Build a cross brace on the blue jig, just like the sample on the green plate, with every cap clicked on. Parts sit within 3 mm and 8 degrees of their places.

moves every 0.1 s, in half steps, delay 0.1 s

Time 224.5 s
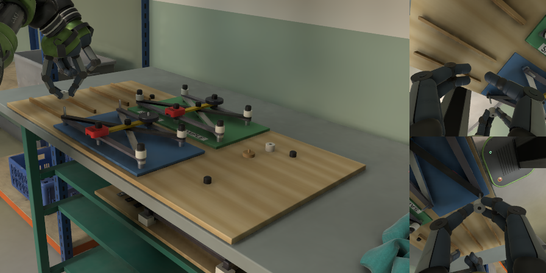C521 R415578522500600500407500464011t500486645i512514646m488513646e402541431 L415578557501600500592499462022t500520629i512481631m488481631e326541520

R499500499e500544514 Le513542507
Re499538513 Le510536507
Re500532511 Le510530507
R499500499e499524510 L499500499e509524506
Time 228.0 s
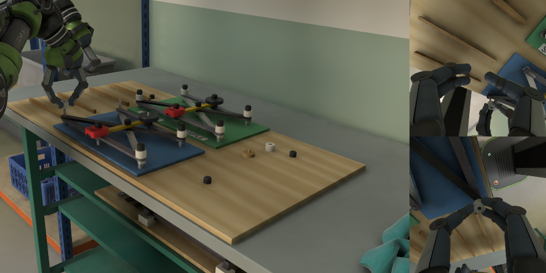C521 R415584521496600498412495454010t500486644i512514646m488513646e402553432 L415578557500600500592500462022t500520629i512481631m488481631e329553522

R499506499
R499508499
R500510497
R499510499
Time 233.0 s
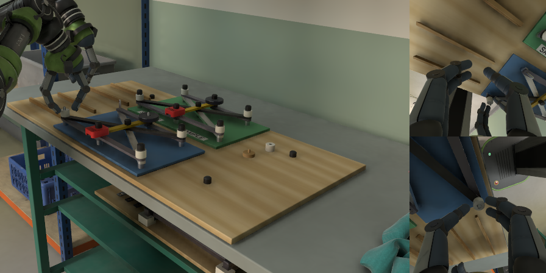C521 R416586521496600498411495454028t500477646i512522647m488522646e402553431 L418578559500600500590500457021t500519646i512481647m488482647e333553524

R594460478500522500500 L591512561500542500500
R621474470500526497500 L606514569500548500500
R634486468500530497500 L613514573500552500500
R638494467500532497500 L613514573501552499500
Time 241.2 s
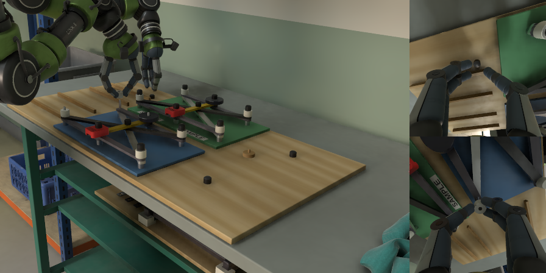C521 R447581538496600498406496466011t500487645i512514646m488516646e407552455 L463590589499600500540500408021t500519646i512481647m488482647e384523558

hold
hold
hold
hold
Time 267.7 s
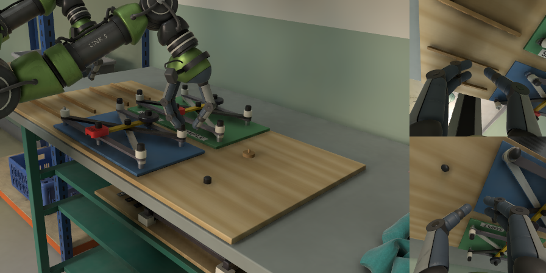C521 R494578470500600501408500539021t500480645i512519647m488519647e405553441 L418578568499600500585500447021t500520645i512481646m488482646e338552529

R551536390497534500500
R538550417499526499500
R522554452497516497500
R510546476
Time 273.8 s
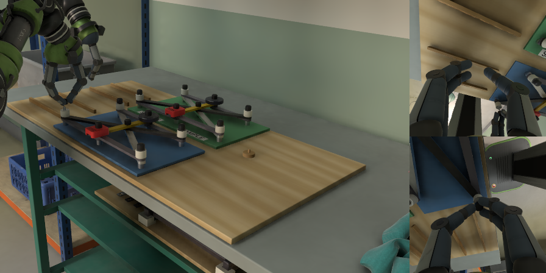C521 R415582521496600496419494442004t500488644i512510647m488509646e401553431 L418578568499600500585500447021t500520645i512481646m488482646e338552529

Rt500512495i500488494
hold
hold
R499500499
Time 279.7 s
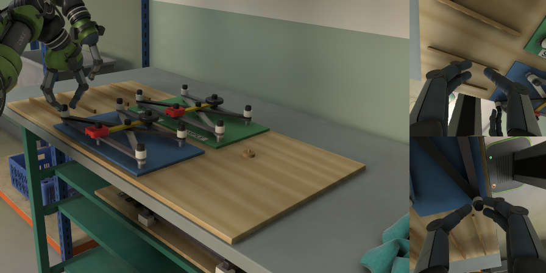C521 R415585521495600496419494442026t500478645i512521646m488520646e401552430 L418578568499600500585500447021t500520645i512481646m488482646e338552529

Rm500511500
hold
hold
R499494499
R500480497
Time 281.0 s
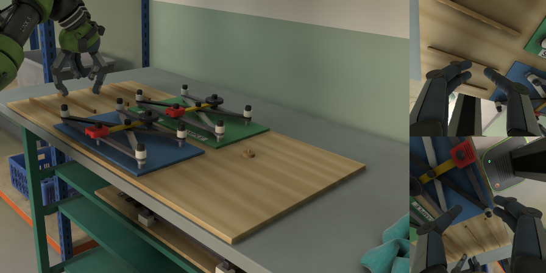C521 R430571507495600499407495464055t500463646i512536646m488535647e398552426 L418578568499600500585500447021t500520645i512481646m488482646e338552529

R607494395499552496500
R607498395499552496500
R607500395497552494500
R606500397497552494500
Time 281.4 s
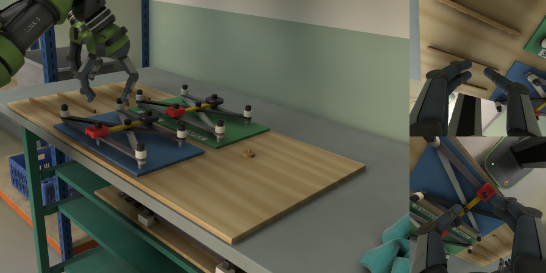C521 R450570488495600501400495496056t500463646i512536646m488535647e390551424 L418578568499600500585500447021t500520645i512481646m488482646e338552529

R606500397497552494500
R607500395497552497500
R607500395497554497500
R607500395496552496500
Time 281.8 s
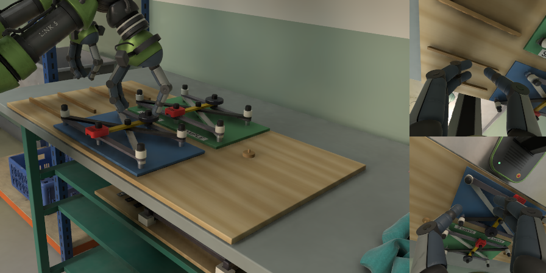C521 R470570470497600502404497528056t500463646i512536646m488535647e390552432 L418578568499600500585500447021t500520645i512481646m488482646e338552529

R603500400496550496500
R592500411496544496500
R577498424497538497500
R557498444497528497500
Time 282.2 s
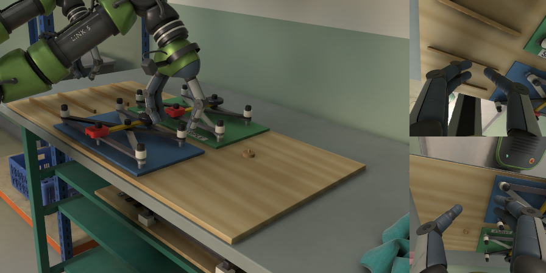C521 R488570452499600501418498557056t500463646i512536646m488535647e401553439 L418578568499600500585500447021t500520645i512481646m488482646e338552529

R539498460497520497500
R520500480
hold
hold
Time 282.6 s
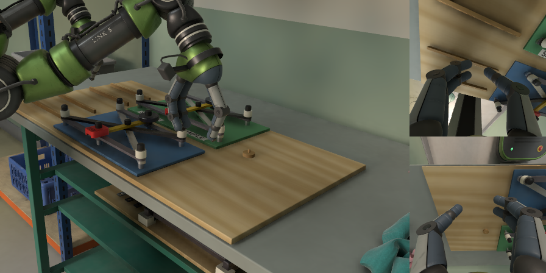C521 R497570444500600500426499568056t500463646i512536646m488535647e408553441 L418578568499600500585500447021t500520645i512481646m488482646e338552529

R499498499
hold
hold
hold
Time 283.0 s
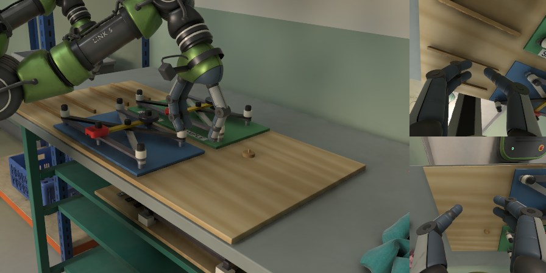C521 R497570444500600500427500568056t500463646i512536646m488535647e409553441 L418578568499600500585500447021t500520645i512481646m488482646e338552529

hold
hold
hold
hold
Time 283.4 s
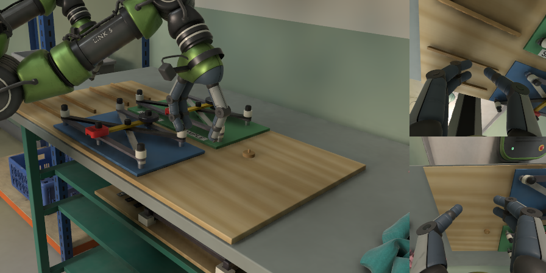C521 R497570444500600500427500568056t500463646i512536646m488535647e409553441 L418578568499600500585500447021t500520645i512481646m488482646e338552529

done
